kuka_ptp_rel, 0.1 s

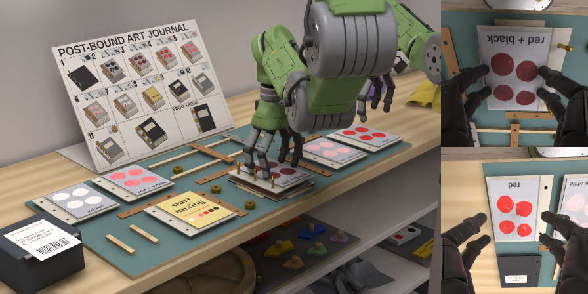R joints 25 -23 51 77 131 134 15, 397 -346 85, 0 0 -100, 0 100 0, 75, tips 18 -46 147, 18 45 147, -18 45 147, -18 -46 147. L joints -34 -17 49 66 42 -121 -15, 395 -13 46, 0 0 -100, 0 100 0, 67, tips 18 40 147, 18 -43 147, -18 -43 147, -18 43 147. Torso joints 770. Base. Camera -495 939 626, 69 -62 -38, -67 -74 -2

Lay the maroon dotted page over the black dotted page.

R: GRIP(75.3)
L: PTP_REL {A1 -0.03, A2 0.33, A3 -0.47, A4 -0.26, A5 -0.34, A6 0.60, A7 -0.32}
L: GRIP(52.1)
